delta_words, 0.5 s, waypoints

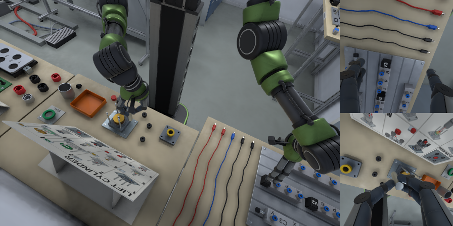R -88 555 378, -20 98 0, -98 -20 -7, 6, tips 0 -12 144, 12 10 146, -12 13 146. L 436 586 224, 0 100 0, 36 0 93, 126, tips 0 75 145, 12 -74 147, -12 -74 147. Base. Camera 726, 9 82 56, 99 -10 0

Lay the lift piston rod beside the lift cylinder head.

R right 77 down 65 near 54 cw 24 close 6t500515493i500487495m500486494 L right 0 B500500500
